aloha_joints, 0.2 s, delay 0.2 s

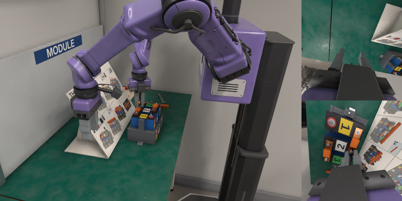R joints 116 14 51 114 -59 -61 -12, 383 -29 937, 0 0 -100, 91 41 0, 13. L joints 149 43 11 110 -39 -63 43, 467 337 1013, 0 0 -100, -3 -100 0, 46. Torso joints 821. Base. Camera 195 943 1435, 12 -89 -44, -99 -15 3
[2.600, 0.757, 0.189, 1.924, -0.686, -1.108, 0.743, 0.49, 2.030, 0.240, 0.885, 1.988, -1.030, -1.059, -0.212, 0.14, 0.821, 0.000, 0.000, 0.000]

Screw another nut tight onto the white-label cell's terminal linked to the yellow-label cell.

[2.600, 0.758, 0.189, 1.924, -0.687, -1.108, 0.743, 0.49, 1.959, 0.283, 0.949, 1.971, -1.065, -1.149, -0.626, 0.14, 0.821, 0.000, 0.000, 0.000]
